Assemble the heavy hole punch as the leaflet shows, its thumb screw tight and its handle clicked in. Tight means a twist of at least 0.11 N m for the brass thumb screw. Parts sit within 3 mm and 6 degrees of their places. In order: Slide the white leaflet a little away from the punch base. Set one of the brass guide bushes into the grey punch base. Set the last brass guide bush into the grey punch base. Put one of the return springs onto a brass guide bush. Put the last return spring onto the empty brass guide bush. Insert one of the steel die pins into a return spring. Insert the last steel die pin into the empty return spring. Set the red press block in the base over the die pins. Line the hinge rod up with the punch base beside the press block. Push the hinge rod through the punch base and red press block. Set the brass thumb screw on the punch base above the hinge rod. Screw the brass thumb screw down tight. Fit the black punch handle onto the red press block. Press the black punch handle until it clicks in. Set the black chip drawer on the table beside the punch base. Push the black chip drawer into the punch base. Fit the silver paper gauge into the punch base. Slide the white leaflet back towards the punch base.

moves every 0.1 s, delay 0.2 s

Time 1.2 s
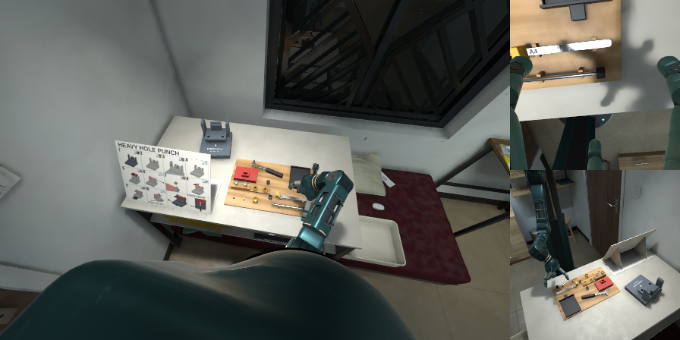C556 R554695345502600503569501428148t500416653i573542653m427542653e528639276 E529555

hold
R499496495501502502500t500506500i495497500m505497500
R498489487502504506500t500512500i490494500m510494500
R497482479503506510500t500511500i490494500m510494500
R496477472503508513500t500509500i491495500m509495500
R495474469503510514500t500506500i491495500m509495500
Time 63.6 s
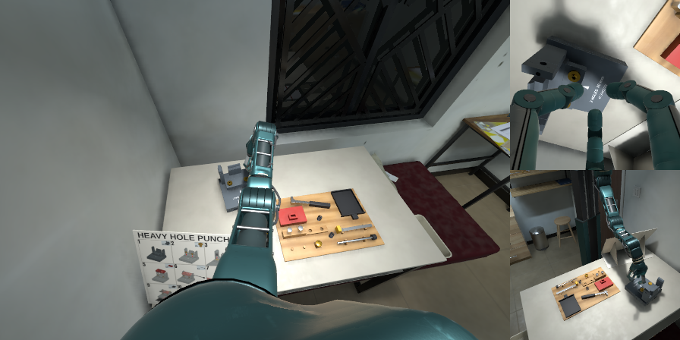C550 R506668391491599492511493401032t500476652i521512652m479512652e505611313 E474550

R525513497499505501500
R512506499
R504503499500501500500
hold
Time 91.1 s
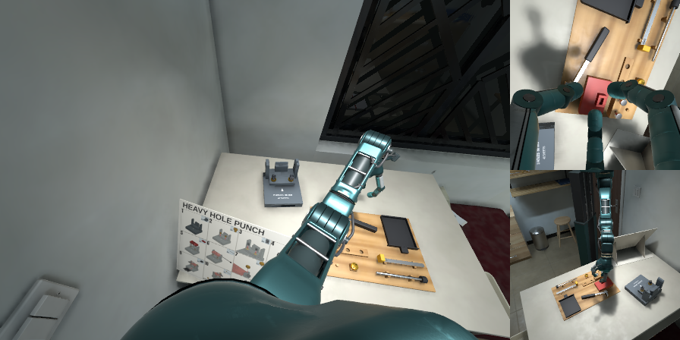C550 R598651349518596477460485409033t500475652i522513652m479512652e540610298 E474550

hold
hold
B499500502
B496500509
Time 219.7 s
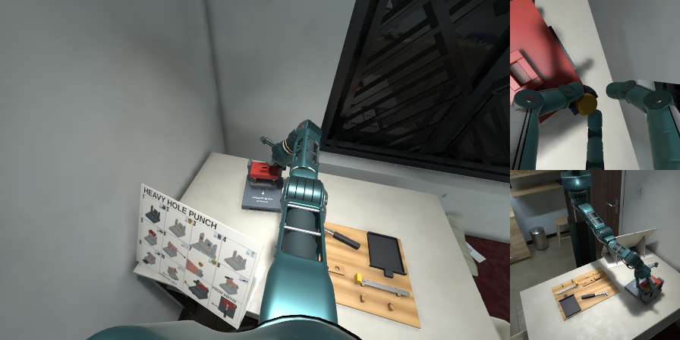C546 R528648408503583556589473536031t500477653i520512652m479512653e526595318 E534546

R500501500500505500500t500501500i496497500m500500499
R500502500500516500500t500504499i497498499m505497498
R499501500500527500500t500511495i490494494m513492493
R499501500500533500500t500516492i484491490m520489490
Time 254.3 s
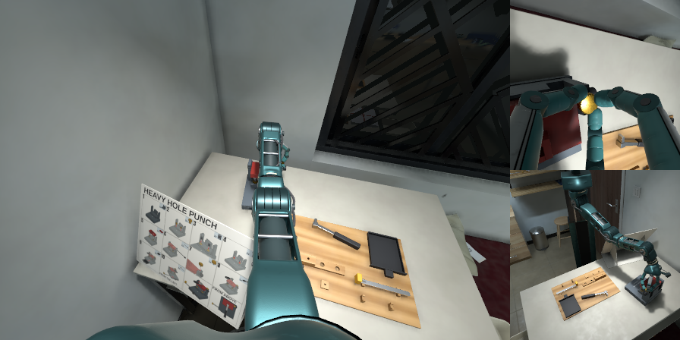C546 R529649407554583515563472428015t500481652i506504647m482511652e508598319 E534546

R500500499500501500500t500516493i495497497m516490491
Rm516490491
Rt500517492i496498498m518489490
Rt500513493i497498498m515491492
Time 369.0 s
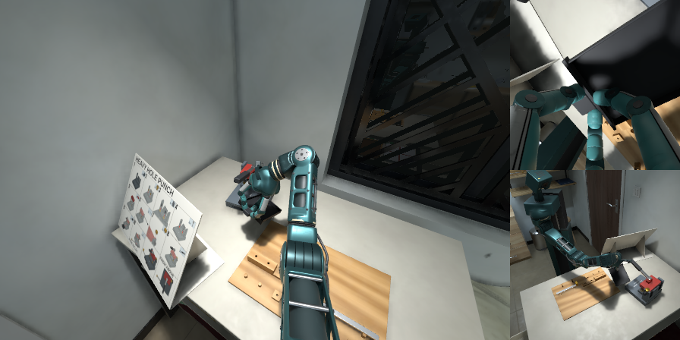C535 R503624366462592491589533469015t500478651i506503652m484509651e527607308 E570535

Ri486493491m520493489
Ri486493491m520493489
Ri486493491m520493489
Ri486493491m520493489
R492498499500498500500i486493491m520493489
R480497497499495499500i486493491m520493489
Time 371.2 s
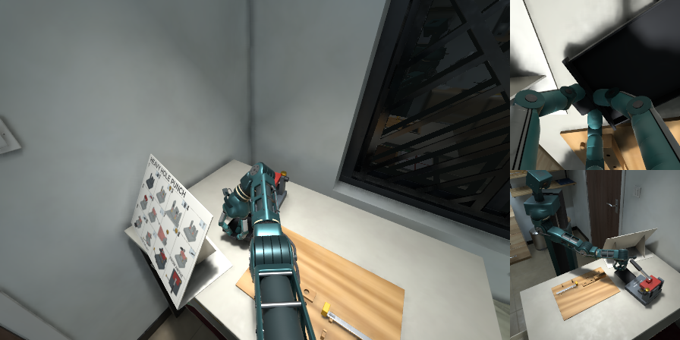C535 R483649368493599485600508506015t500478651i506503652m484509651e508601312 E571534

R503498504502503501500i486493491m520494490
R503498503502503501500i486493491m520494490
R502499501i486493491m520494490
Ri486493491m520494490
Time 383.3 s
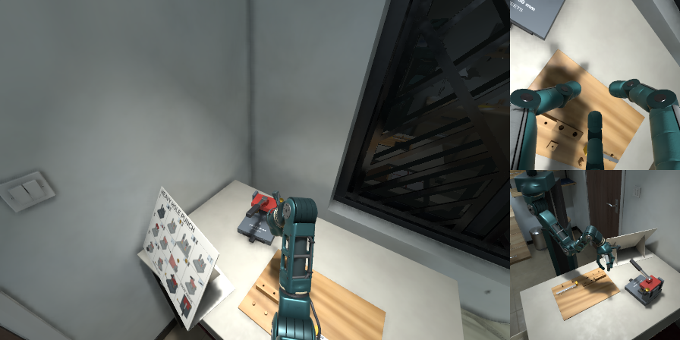C535 R531643362535587534588482455038t500473653i524514653m476514652e519635288 E571534

R500480500e500480499
R500480499e500480499
R500478499e500479500
R500478500e500479500
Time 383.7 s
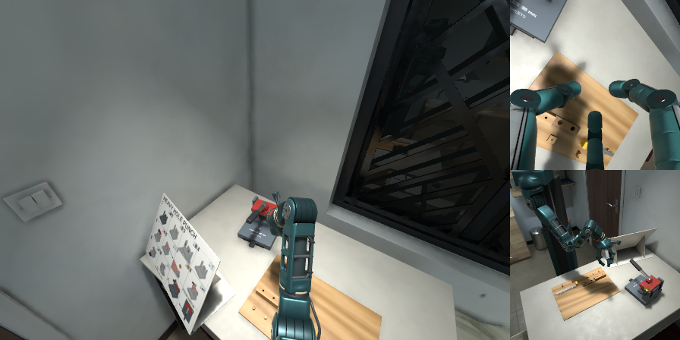C535 R531643362535588534588482455038t500473653i524514653m476514652e519635288 E571534

R500479500e500479500
R500481500e500480499
R500484500e500481497
R500488500e500485497
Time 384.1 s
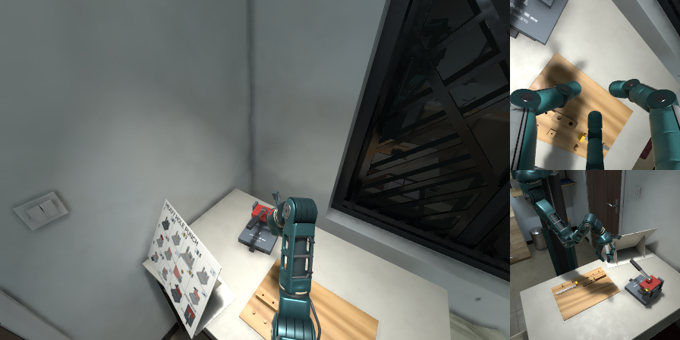C535 R531643362535588534588482455038t500473653i524514653m476514652e519635288 E571534

R500493500e500491498
hold
hold
hold
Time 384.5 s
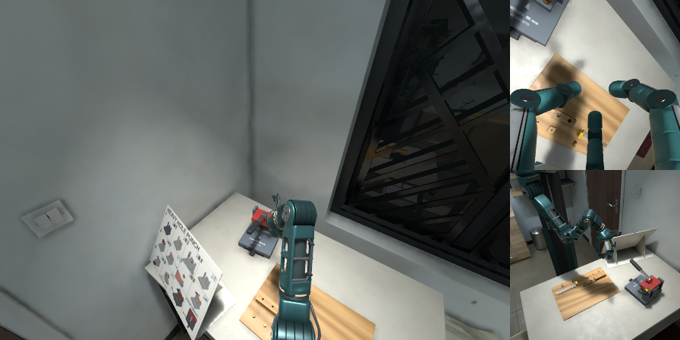C535 R531646362535588534588482455038t500473653i524514653m476514652e519637287 E571534

hold
E496502
E477514
E450530
E426544
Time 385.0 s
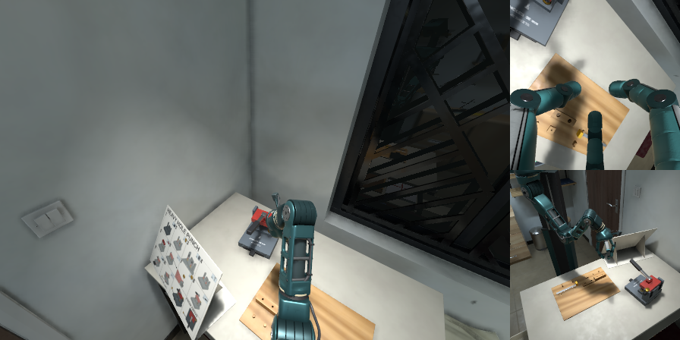C535 R529645362535588534588482456038t500473653i524514653m476514652e518636287 E570535

E422547
E441536
hold
hold
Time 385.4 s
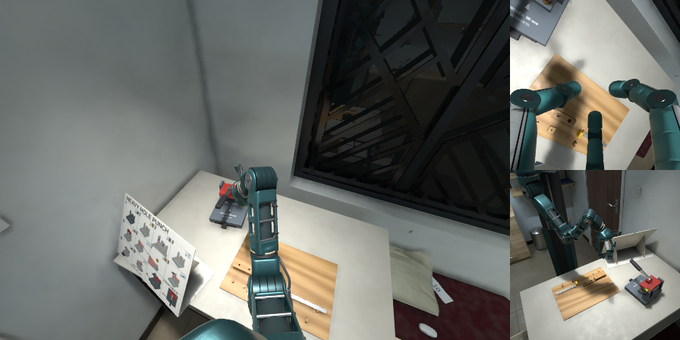C545 R491641367524588542597482482038t500473653i524514653m476514652e501633291 E554544

hold
hold
hold
hold
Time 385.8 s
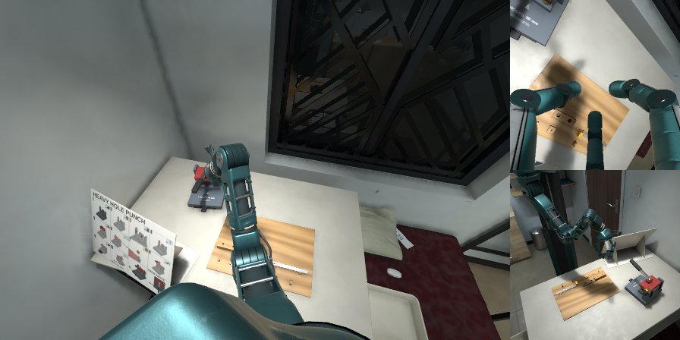C547 R480640366520588544598482490038t500473653i524514653m476514652e496632292 E550547

R506510491498504502500
R513521483496508504500
R519531476495510506500
R521536472494512507500
R522539469493513507500
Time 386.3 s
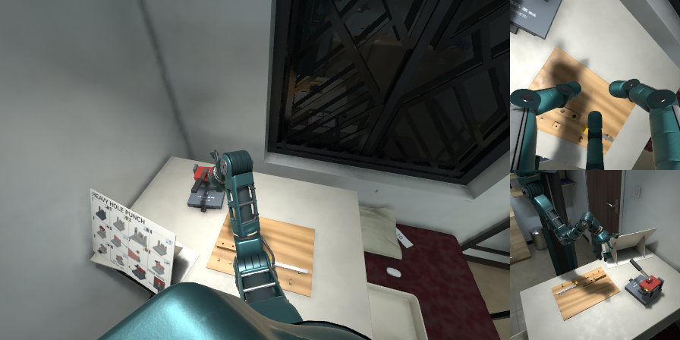C547 R485648360520590538597487481038t500473653i524514653m476514652e500637286 E550547

R522539469493513506500
R522539470493513506500
R522540470493514507500
R522540470493514507500
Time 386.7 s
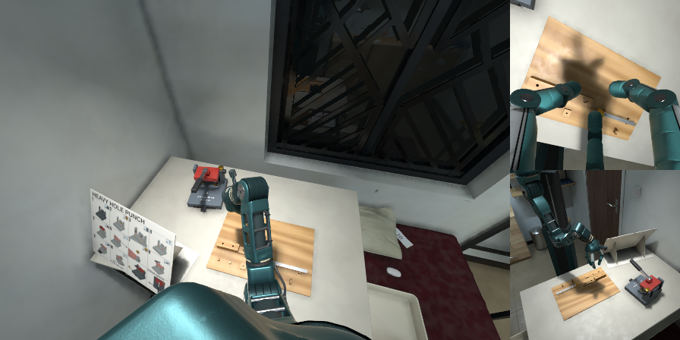C547 R494665347516595525593494464038t500473653i524514653m476514652e505646271 E550547

R523539470493513507500
R523539469493513507500
R523539469493513506500
R522539470493513506500
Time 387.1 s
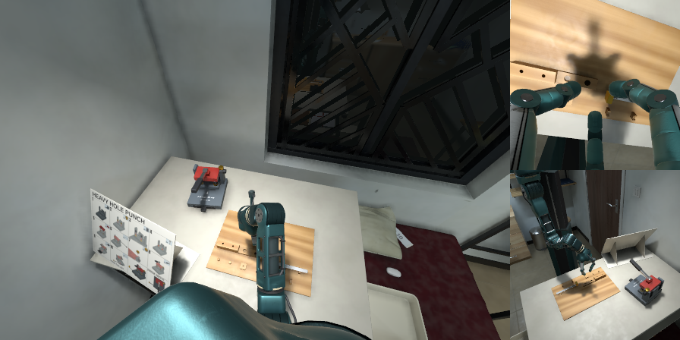C547 R503682333509599512584499447038t500473653i524514653m476514652e509650256 E550547

R521537472494513506500
R517531476495511505500
R513523482496508504500
R507513491
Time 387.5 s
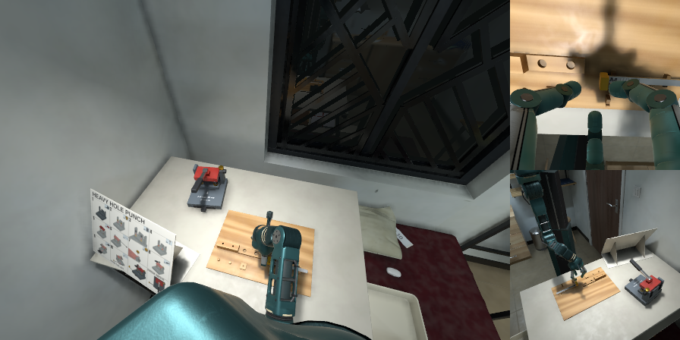C547 R511698321502600502573500432038t500473653i524514653m476514652e510652244 E550547

hold
hold
hold
hold
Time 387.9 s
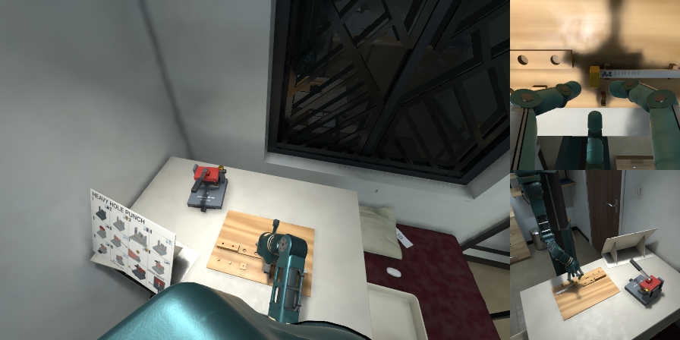C547 R513701319500600500571500430038t500473653i524514653m476514652e510652243 E550547

R500509500
R501519501
R500523501499500500500
R500520501
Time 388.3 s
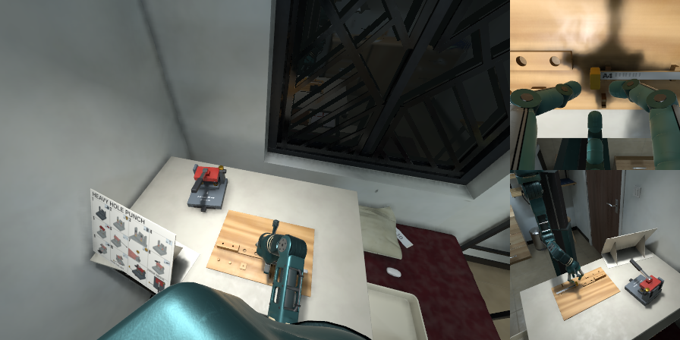C547 R513705319500600500571500430038t500473653i524514653m476514652e510652243 E550547

R500512501
R500504500
hold
hold
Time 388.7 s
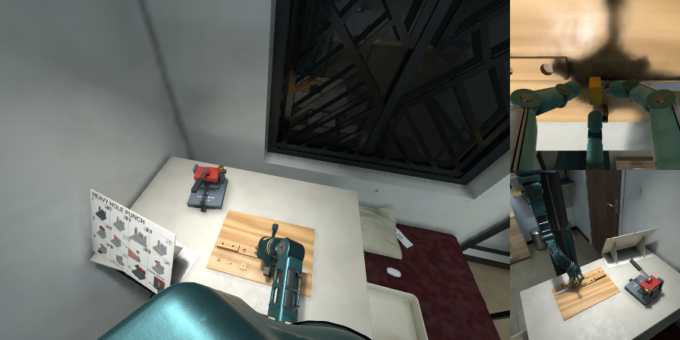C547 R513710319500600499571500430038t500473653i524514653m476514652e510652243 E550547

Rt500506500i495497500m504498500
hold
Rt500506500i495497500m504498500
Rt500506500i495497500m504498500
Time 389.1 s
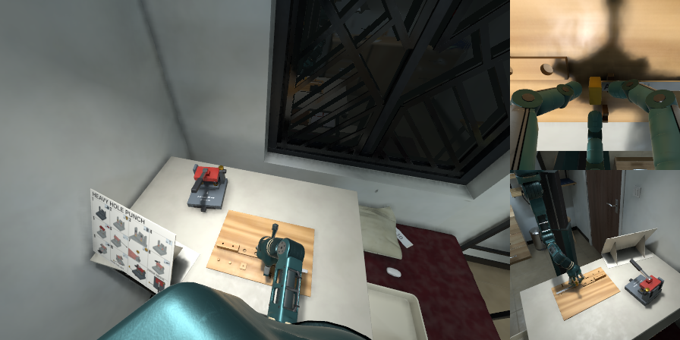C547 R513710319500600500571500430031t500477653i521512653m479512652e510652243 E550547

Rt500506500i495497500m504498500
Rt500506500i495497500m504498500
Rt500506500i495497500m504497500
Rt500504500i495497500m504497500
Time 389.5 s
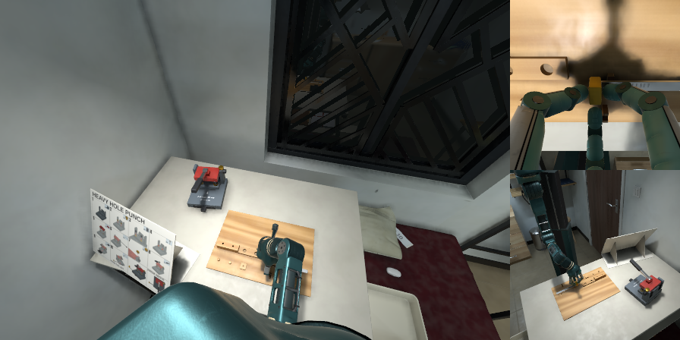C547 R513710319500600500571500430019t500484653i515509653m483510652e510652243 E550547

Rt500500499i499499499m504497500
Rm505497500
Rm505497500
Rm505497500
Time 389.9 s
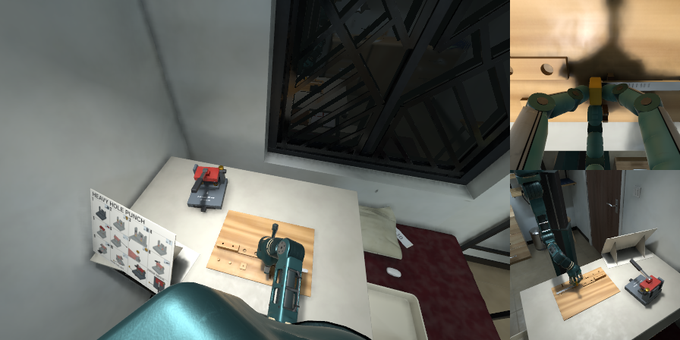C547 R513710319500600500571500430015t500484653i515508653m488507653e510652243 E550547

Rm505497500
Rm505497500
Rt500503499i496497498m504498498
Rt500509496i488493494m509495493
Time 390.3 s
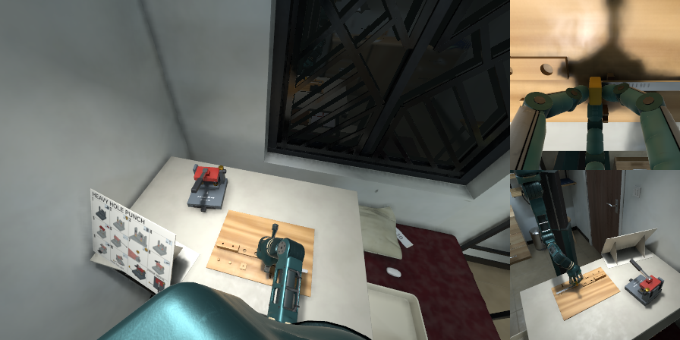C547 R513710319500600499571500430011t500484653i515509653m492504653e510652243 E550547

Rt500514493i482489489m515491488
Rt500516491i480488487m517490487
Rt500515492m516491489
Rt500515492i480488487
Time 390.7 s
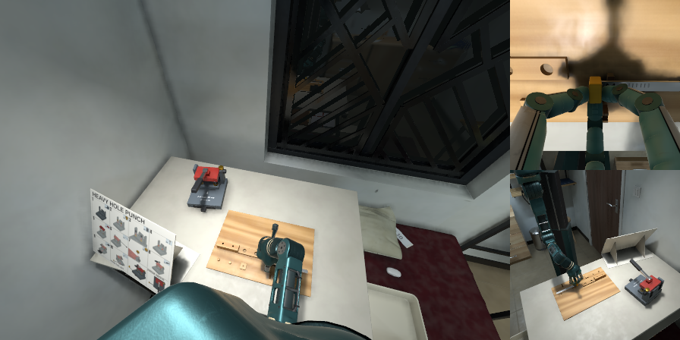C547 R513710319500600500571500430006t500486652i513507652m495503651e510652243 E550547

Ri480488487
Rt500516492i480487487m516491489
Ri480487487
R501494500i480487487
R502483500501501499500i480487486
R508472503503501498500t500516491i480487486
R518465507506502496500i480486486
